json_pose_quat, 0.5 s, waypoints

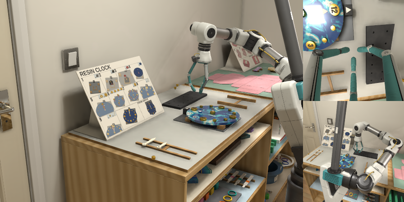R 563 -2 940, 10 1 -100, 86 -51 8, 25, tips 0 -19 199, 16 9 199, -16 10 199. Base. Camera -315 1467 1418, 60 -74 -30, -78 -63 0
{"arm": {"position": [0.563, -0.002, 0.940], "rotation": [0.018, 0.867, 0.496, 0.045], "gripper": 0.025, "thumb": [0.000, -0.019, 0.199], "index": [0.016, 0.009, 0.199], "middle": [-0.016, 0.010, 0.199]}, "base": [0.000, 0.000, 0.000]}

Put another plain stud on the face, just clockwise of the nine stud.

{"arm": {"position": [0.718, -0.150, 0.939], "rotation": [0.040, 0.853, 0.515, 0.077], "index": [0.017, 0.010, 0.199], "middle": [-0.017, 0.009, 0.200]}}
